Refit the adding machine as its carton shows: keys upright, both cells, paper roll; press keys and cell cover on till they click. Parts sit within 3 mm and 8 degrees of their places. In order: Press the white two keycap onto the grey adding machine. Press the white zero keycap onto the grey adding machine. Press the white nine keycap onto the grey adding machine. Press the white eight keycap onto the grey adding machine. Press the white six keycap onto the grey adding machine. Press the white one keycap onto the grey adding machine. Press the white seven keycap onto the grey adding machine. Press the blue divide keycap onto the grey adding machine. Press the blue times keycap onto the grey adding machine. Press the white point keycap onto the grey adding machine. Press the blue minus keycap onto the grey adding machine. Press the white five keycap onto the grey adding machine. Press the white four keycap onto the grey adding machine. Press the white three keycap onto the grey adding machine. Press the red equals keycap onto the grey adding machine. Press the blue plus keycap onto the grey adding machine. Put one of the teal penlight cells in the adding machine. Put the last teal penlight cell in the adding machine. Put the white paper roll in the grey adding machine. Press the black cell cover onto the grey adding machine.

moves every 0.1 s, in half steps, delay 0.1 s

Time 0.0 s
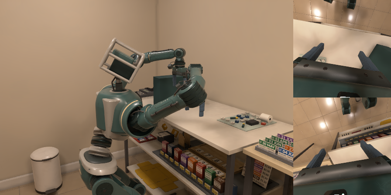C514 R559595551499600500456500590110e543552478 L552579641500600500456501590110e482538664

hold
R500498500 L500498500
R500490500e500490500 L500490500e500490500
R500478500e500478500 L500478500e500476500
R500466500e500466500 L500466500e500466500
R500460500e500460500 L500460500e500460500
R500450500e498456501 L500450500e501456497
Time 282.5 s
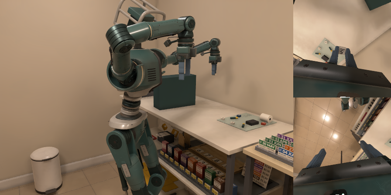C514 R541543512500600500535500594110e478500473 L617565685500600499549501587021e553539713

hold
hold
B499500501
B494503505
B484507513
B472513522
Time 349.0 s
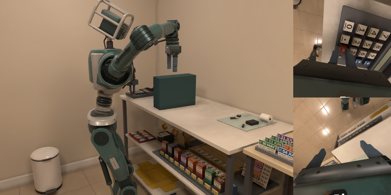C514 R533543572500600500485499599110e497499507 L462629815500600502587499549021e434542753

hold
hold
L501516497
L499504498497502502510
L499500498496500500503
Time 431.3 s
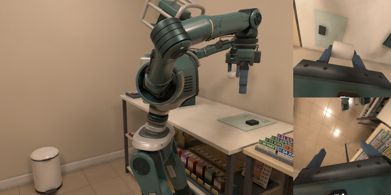C514 R579543450500600500534500594110e516500410 L641565654500600500450500587057e570533659

B479512500
B473516500
B468519499
B463522499
B458524499
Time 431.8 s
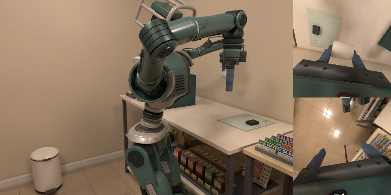C514 R570543460499600501534500594110e507500421 L633565665500600500450500587057e561533669

B454527500
B450530500
B446532499
B443534499
B441535499
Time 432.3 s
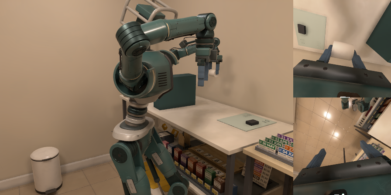C514 R549543486499600500534500594110e484500449 L612565690500600500450500587057e539533697

B439536499
B437537499
B436538500
B436538500
B437537499
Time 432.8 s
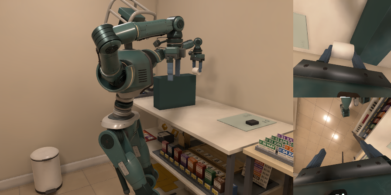C514 R527543512500600500534500594110e464500473 L590565717500600500450500587057e519533721

B438537499
B439536499
B441535499
B444533499
B447531500
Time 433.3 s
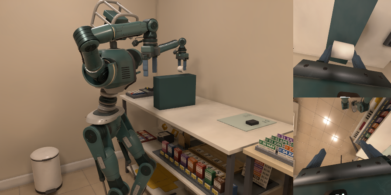C514 R502542542500600500535500594110e439500503 L566565746500600500451500587057e495533751

B451529500
B455526499
B460524499
B464521500
B470518500
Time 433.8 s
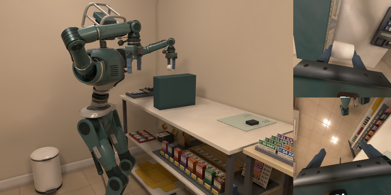C514 R483542565500600500535500594110e420500526 L548565769500600500451500587057e477533774

B475514499
B481511499
B487508500
B493504500
hold
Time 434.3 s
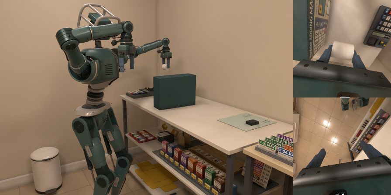C514 R474542576500600500535500594110e411500537 L539565780500600500451500587057e468533785

hold
hold
hold
hold
L488512522
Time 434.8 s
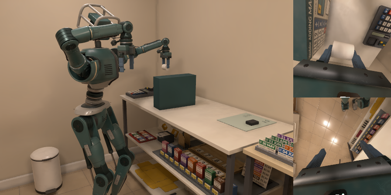C514 R474543576500600500535500594110e410500537 L539565780500600500451500587057e468533785

L475528547
L462542571
L453550584
L449554589
L451556587
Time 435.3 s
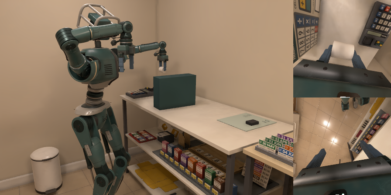C514 R474542576500600500535500594110e410500537 L531573794500600500451500587057e457529787

L452558589
L454560588
L454562585
L453564584
L456568580
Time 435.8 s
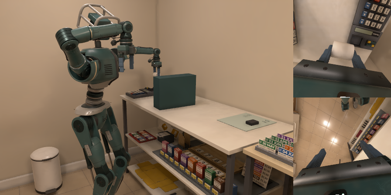C514 R474543576500600500535500594110e410500537 L519589817501600500451500587057e450527787

L461572574
L472570553
L484560531
L493538511
L498520501501500502500
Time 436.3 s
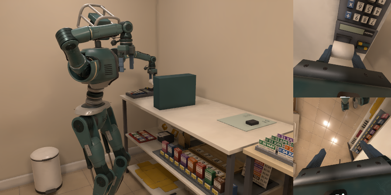C514 R474542576500600500535500594110e410500537 L510607834501600500451500587057e453532788

L500508500
L500502500
hold
hold
hold
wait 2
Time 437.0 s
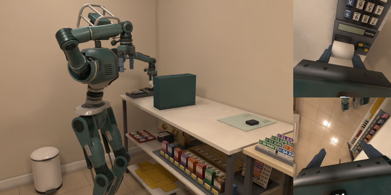C514 R474543576500600500535500594110e410500537 L509610834500600501451499587057e455533788

L500512500500498500500
L499526498
L499532498
L500530500
L500528500
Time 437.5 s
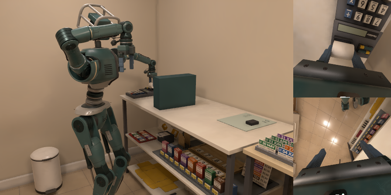C514 R474543576500600500535500594110e410500537 L509615834500600501450499587057e456534788

L500526500
L500522500
L500516500
L500510500
L500506500
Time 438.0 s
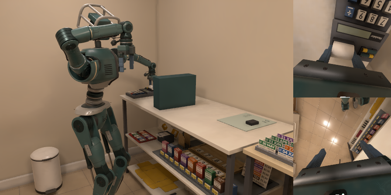C514 R474543576500600500535500594110e410500537 L509621834500600501450499587057e458536787

hold
hold
L500502500
L500500500501500502510
L500500500501500502506
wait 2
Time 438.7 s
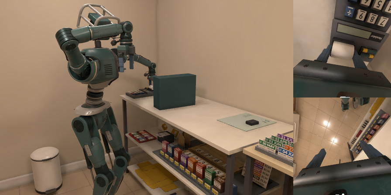C514 R474543576500600500535500594110e410500537 L509621834499600501450499587063e459536787

hold
hold
L500492500
L498482501
L498464501
L500448500
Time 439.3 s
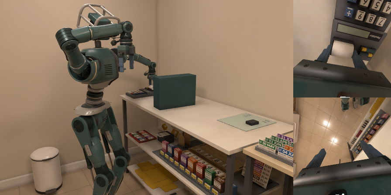C514 R474543576500600500535500594110e410500537 L509619834499600501450499587063e458535787

L508424495e475488502
L516402488500504500500
L526392477500522500500
L535390469500542500512
L545396462500554500500
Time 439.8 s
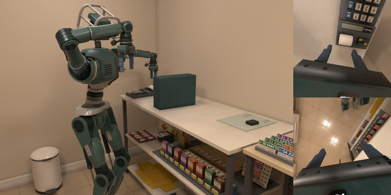C514 R474542576500600500535500594110e410500537 L514592829500600501464499593063e452530788

L551400456498556501500
L559404451498558501500
L559410451500558500500
L549430457500556500500
L536450468500552500500
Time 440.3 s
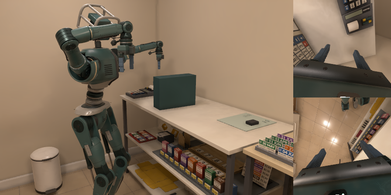C514 R474543576500600500535500594110e410500537 L528568818500600501515499599075e462530786

L520474483497534499500
hold
L502502499500502500500
L502502499
B501500500
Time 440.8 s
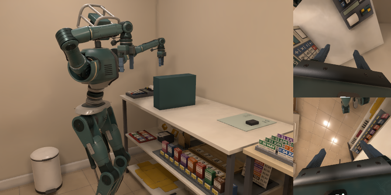C514 R474542576500600500535500594110e410500537 L531565815500600500529500596075e465531786

B504498500
B511494500
B520490500
B529486500
B536482500
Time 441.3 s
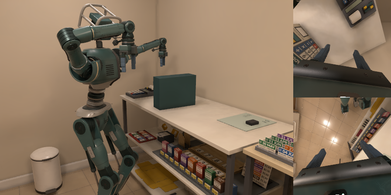C514 R478542572500600500535500594110e414500534 L535565811500600500529500596075e469531782

L502500499 B542479500
B548476499
B554474499
B558472500
B561470500
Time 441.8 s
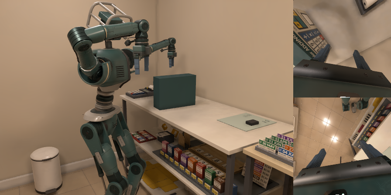C514 R500542549500600500535500594110e436500510 L557565788500600500529500596075e491531758

B563469500
B564469500
B563469500
B562470499
B559471499
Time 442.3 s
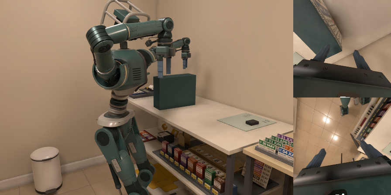C514 R523543524500600500535500594110e457500487 L580565763500600500530500596075e512531736

B556472500
B552474500
B546478500
B539481500
B532484500
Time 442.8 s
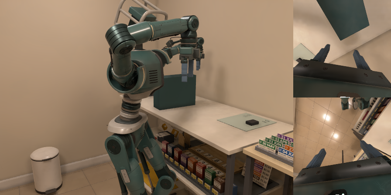C514 R546543499499600501535500594110e482500461 L603565738500600500530500596075e538531709

B525488500
B517492500
B509496500
hold
hold
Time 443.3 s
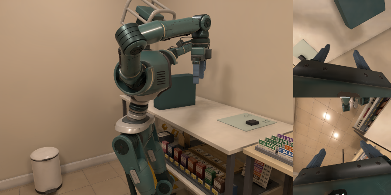C514 R552543493499600500535500594110e488500454 L609565732500600500530500596075e544531702

hold
hold
L504502495500502500500
L513510475500508500500
L525520449500516500500
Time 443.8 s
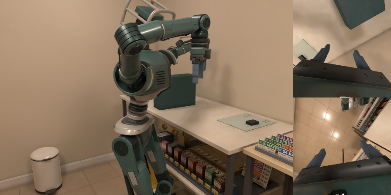C514 R552543493500600500535500594110e488500454 L609565731500600500531500595075e544531702

L540530421500520500500
L552538399500520500500
L557542388500518500500
L556544387498518501500
L556544389498520501500
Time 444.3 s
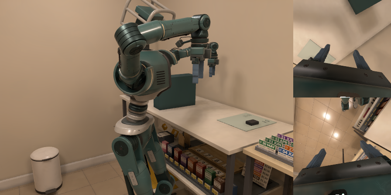C514 R552543493500600500535500594110e488500454 L622574707500600501546499589075e548534701

L556544389499520498500
L557546388499520498500
L557546388500520500500
L556548389500520500500
L557548391499520498500
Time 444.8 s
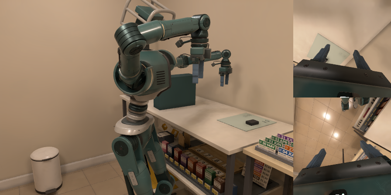C514 R552543493500600500535500594110e488500454 L638588675500600501564500577075e567546692

L557550391499520498500
L557550391500520500500
L557552391500520500500e565532426
L555554392500518500500e561526421
L554558395499518498500
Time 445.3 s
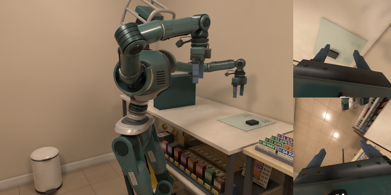C514 R552542493500600500535500594110e488500454 L652600649499600500575500566075e582555678

L553562396499520498500
L549566405499520498500
L542570420500520500500
L526564448500520500500
L515554474501518497500
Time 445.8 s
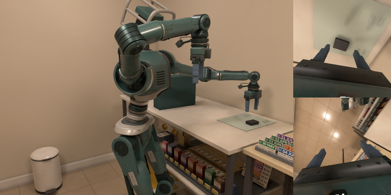C514 R552543493500600500535500594110e488500454 L665619623499600500587501549075e595562650

L506536494499512498500
L500518500499506498500
hold
L500500500500502500500
hold
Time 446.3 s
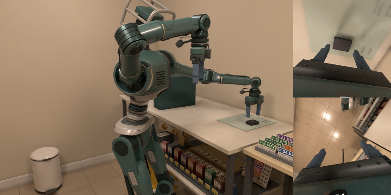C514 R552543493500600500535500594110e488500454 L665624622500600500590500544075e595564648

hold
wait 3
L499500503
hold
hold
hold
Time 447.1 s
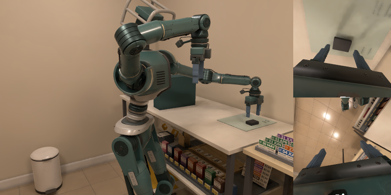C514 R552543493500600500535500594110e488500454 L665624622500600500590500543075e595564648

L498518501
L498536501
L498544501
L500538500
L500528500
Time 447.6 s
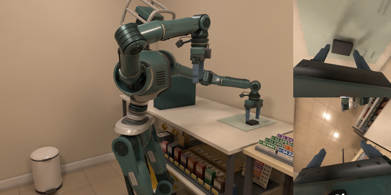C514 R552543493500600500535500594110e488500454 L665631623500600500590500543075e595566647

L499520498
L500512500
L500506500
hold
L500500500500500500479
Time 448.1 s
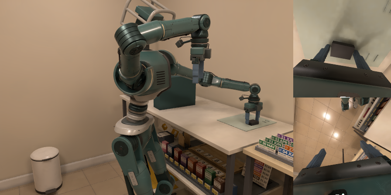C514 R552543493500600500535500594110e488500454 L665635623500600500590500543075e595568645

hold
hold
hold
hold
hold
L500486500
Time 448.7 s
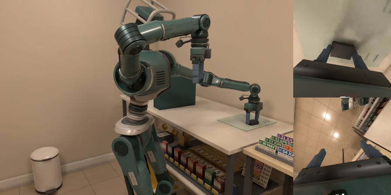C514 R552543493500600500535500594110e488500454 L665635623500600500590500543064e595568645

L498468501
L496442505
L489420512500496500500e497468544
L477402527500488500500
L463398540500478500500
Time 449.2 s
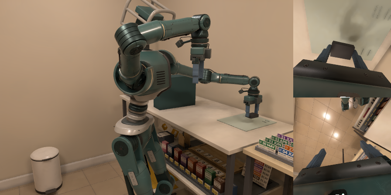C514 R552542493500600500535500594110e488500454 L663621624500600500589500545064e594564651

L454402550501472502500
L448406556499472503500
L441410561498472501500
L439416564498472501500
L437420568499472503500
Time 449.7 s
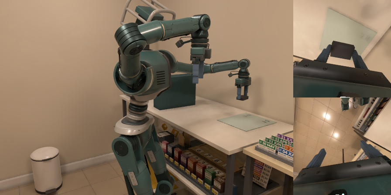C514 R552543493500600500535500594110e488500454 L650596638501600500576499565064e586556671

L437422568499472503500
L435426569501470502500
L433428570501470502500
L433428573500472500500
L433432570498472501500
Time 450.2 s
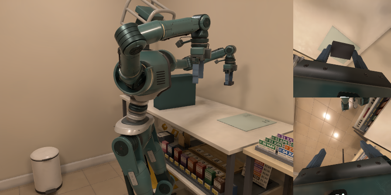C514 R552543493500600500535500594110e488500454 L631573659501600500554499584064e569545691

L445446558499472503500
L462462541501474502500
L481480522500484500500
L494494509500494500500
hold
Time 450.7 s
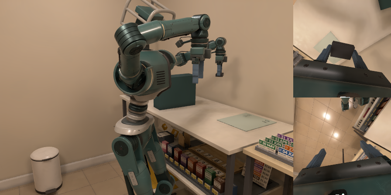C514 R552543493500600500535500594110e488500454 L622564668500600500538500592064e560540697

hold
L502500499
hold
B498501500
B494504502
B488509504
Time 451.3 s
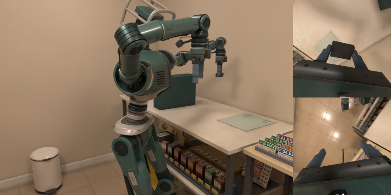C514 R552543493500600500535500594110e488500454 L622565668500600500538500592064e560540697

B481514505
B475519507
B469523509
L498500501 B464526510
B459529511
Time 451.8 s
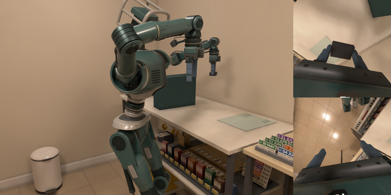C514 R546543506499600500533500594110e483500466 L613564682500600500536500593064e550540709

B456532512
B453535513
B450536514
B449537515
B448537515
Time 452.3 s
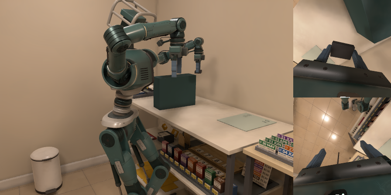C514 R533543533499600500529500596110e472500490 L592565712500600500532500595064e527540736

B449537515
B450537514
B452535513
B454533513
B458530512
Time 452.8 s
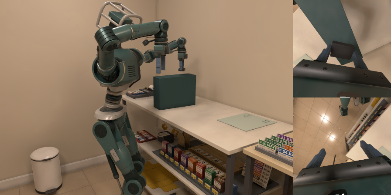C514 R517542563500600500524500597110e458500517 L565565745500600500527500596064e500540766

B462528511
B467524509
B473520508
B479515506
B485511504
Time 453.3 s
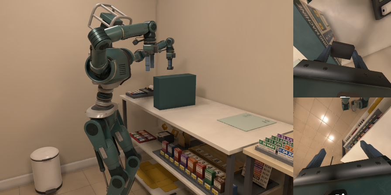C514 R504542584500600500520500598110e447500535 L545565768500600500523500597064e480540786

B491507502
hold
hold
hold
hold
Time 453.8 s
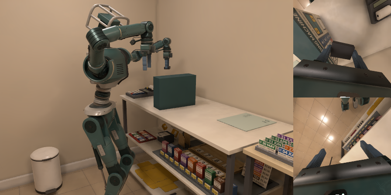C514 R501542589500600500519500598110e445500539 L541565773500600500522500598064e475540790

hold
hold
hold
L488510522500492500500
L473524550500482500500
